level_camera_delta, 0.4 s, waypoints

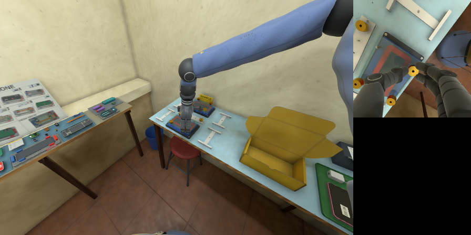R 54 514 515, 1 100 0, -13 0 -99, 15, tips 0 -20 176, 15 17 178, -15 19 177. Base. Camera 580, 0 64 76, 100 0 0

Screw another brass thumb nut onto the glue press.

R499500499500590500485t500505498i500495498m500496499 B500500500
